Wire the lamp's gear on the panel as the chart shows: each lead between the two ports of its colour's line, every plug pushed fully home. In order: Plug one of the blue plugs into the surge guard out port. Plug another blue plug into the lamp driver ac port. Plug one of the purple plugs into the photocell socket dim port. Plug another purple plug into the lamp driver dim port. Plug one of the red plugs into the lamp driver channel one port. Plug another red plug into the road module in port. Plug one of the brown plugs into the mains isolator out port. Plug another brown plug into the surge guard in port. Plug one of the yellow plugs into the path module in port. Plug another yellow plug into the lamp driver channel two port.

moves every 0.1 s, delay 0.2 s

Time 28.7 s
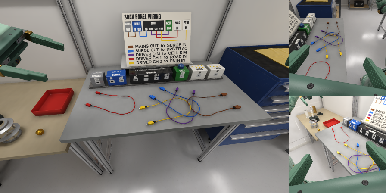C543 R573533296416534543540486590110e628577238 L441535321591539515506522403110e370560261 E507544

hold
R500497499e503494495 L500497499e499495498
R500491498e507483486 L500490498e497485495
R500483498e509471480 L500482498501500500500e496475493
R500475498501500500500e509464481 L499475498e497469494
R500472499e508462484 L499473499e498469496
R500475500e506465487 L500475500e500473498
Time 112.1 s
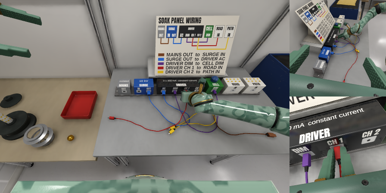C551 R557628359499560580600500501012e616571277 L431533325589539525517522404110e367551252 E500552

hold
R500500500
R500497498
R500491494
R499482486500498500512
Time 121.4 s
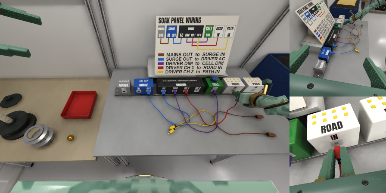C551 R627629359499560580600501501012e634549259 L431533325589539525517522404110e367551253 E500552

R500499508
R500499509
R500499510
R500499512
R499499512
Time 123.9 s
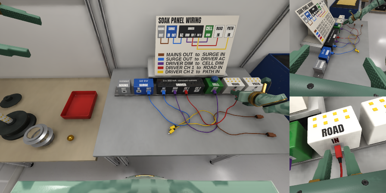C551 R627627359499560580600500501025e634548259 L431533325589539525517522404110e367551253 E500552

R498461468505503500504
R495453470508504500500
R493448474507505500500
R492445477503506501500
R491447476496506502500
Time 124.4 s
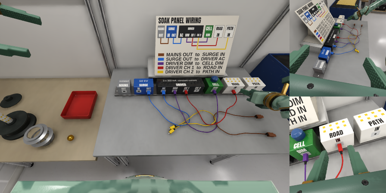C551 R626605346505552585600500494040e639541237 L431533325589539525517522404110e367551253 E500552

R489451473490506502500
R488463472488504502500
R488479474490502502500e498499483
R492492482494501501500
R496497492
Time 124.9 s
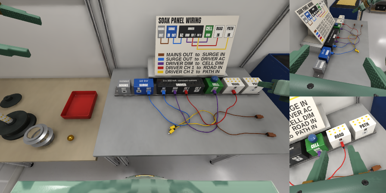C551 R621583332512562577599500485040e639538221 L431533325589539525517522404110e367551253 E500552

hold
hold
hold
B500497500
B500490500
B500483499
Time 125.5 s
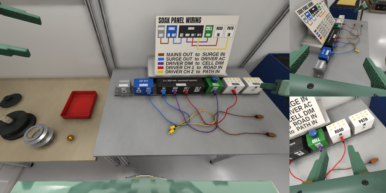C551 R620582330512564576599500484040e639538220 L431533325589539525517522404110e367551253 E500552

B500477499
B500471500
B500464500
B500459499
B500454499
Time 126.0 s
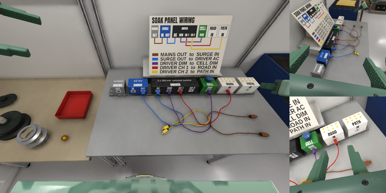C551 R620582330512564576599500484040e641538220 L431533325589539525517522404110e369551253 E500552

R502501500 B500450500
B500448500
B500446499
B501444499
B501444499
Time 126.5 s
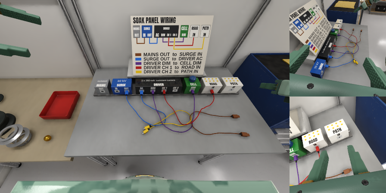C551 R620582330512564576599500484040e642538220 L431533325589539525517522404110e370551253 E500552

B500444499
B500446499
B500447500
B500451500
B500455499
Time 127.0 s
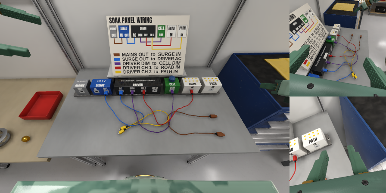C551 R620582330512564576599500484040e642538220 L431533325589539525517522404110e369551253 E500552

B500460499
B500465500
B500471500
B500477499
B500485499
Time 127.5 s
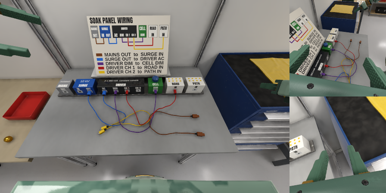C551 R620583330512564576599500484040e640538220 L431533325589539525517522404110e368551253 E500552

B500492500
hold
hold
hold
hold
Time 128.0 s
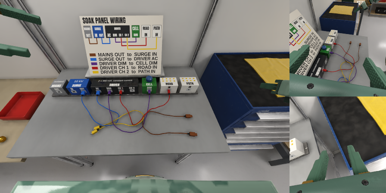C551 R620582330512564576599500484040e639538220 L431533325589539525517522404110e367551253 E500552

hold
hold
hold
L501501500
L504506504498499500500
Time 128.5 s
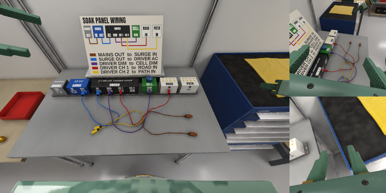C551 R620582330512564576599500484040e639538220 L431533325589539525517522404110e367551253 E500552

L509515511496499499500
L517526519493498498500
L527537524491497499500
L539546527489497500500e517521525
L552555526488497500500e522523530
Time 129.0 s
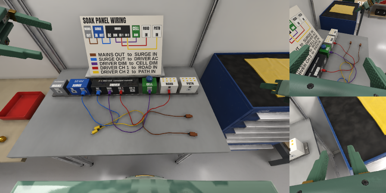C551 R620582330512564576599500484040e639538220 L436541331589539524519514403110e370557259 E500552

L566561523487498501500e528525534
L578564516488500503500e535526536
L590565506489502505500e542524538
L597562492492503506500e546520536
L601559479495505507500e550517535
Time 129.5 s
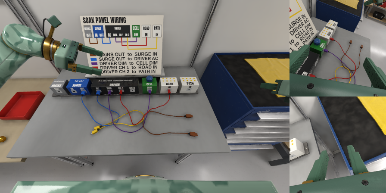C551 R620582330512564576599500484040e639538220 L469572343588546515521493402110e387570278 E500552

L600552467498507507500e553513532
L593546457501509506500e553508528
L585540449504510506500e553504523
L572534447505510505500e549501518
L561529445506511504500e546499515
